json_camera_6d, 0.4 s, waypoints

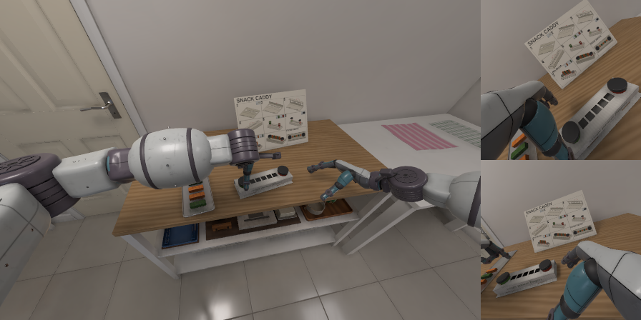R 312 86 646, -77 48 43, -1 -68 73, 119, tips 21 -14 152, 30 128 154, 6 130 155. L 14 50 654, 0 73 69, 10 68 -72, 85, tips 21 14 152, 21 -129 153, 8 -54 94. Camera 1389, 0 -73 -68
{"right": {"position": [0.312, 0.086, 0.646], "rotation": [-0.643, -0.556, -0.526, -0.009, -0.681, 0.732], "gripper": 0.119, "thumb": [0.021, -0.014, 0.152], "index": [0.030, 0.128, 0.154], "middle": [0.006, 0.130, 0.155]}, "left": {"position": [0.014, 0.050, 0.654], "rotation": [0.995, -0.075, 0.072, 0.104, 0.683, -0.723], "gripper": 0.085, "thumb": [0.021, 0.014, 0.152], "index": [0.021, -0.129, 0.153], "middle": [0.008, -0.054, 0.094]}}

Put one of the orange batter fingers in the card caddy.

{"right": {"position": [0.312, 0.087, 0.646], "rotation": [-0.643, -0.557, -0.526, -0.009, -0.681, 0.732], "gripper": 0.119, "thumb": [0.021, -0.014, 0.152], "index": [0.030, 0.129, 0.154], "middle": [0.006, 0.130, 0.154]}, "left": {"position": [0.001, 0.048, 0.657], "rotation": [0.995, -0.075, 0.072, 0.104, 0.683, -0.723], "gripper": 0.076, "thumb": [0.021, 0.004, 0.153], "index": [0.021, -0.125, 0.154], "middle": [0.008, -0.055, 0.092]}}
